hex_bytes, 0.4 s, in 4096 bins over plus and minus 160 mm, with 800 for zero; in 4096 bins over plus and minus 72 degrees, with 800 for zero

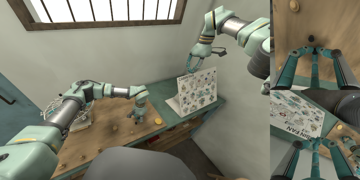R 343 258 487, 0 100 0, -92 0 -38, 0, tips 0 -6 147, 7 5 147, -6 6 147. L 29 562 359, 0 100 0, -96 -1 28, 9, tips 0 12 146, 11 -6 145, -11 -7 146. Base. Camera 592, 0 64 76, 100 0 0

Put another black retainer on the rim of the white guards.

800800800800800800FFF800800800800800800800800800807803780800800800FFF8007F17F97F88057FF81180A7F0800800800
